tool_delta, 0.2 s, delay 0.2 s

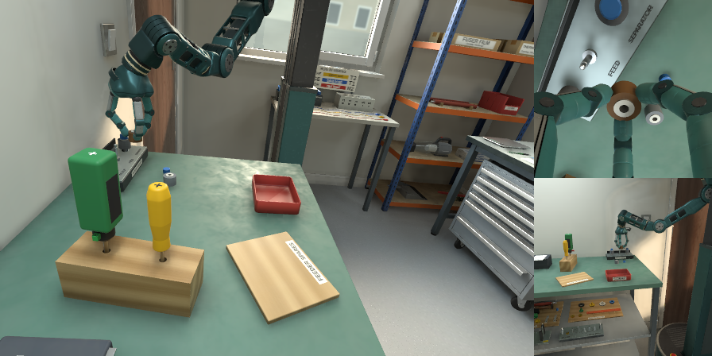R -303 277 716, 0 100 -1, 100 0 10, 26, tips 0 -20 152, 19 11 151, -18 11 151. Base. Camera 393, 6 45 89, 99 -13 0

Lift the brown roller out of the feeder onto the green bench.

R502593519500500500485t500517492i480488489m519489489 B500500500
